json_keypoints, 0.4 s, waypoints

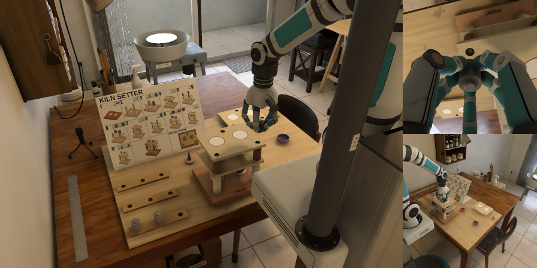R 380 62 275, 0 1 -100, 91 42 1, 22, tips 0 -19 146, 18 -6 146, 11 15 145, -11 15 145, -18 -6 146. Base. Camera -374 554 860, 77 -29 -57, -38 -93 -4
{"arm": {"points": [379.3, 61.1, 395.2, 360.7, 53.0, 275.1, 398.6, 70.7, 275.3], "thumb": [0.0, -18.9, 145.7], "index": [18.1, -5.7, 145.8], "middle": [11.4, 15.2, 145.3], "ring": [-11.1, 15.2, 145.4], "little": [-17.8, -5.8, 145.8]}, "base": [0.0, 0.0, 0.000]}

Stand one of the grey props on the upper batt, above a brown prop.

{"arm": {"points": [379.1, 61.2, 368.9, 366.2, 56.3, 248.9, 390.7, 67.7, 248.8], "thumb": [0.0, -5.5, 138.3], "index": [-3.3, 0.4, 132.3], "middle": [0.1, -1.6, 133.3], "ring": [0.1, -1.5, 133.4], "little": [2.6, 0.3, 132.9]}, "base": [0.1, 0.2, 0.000]}
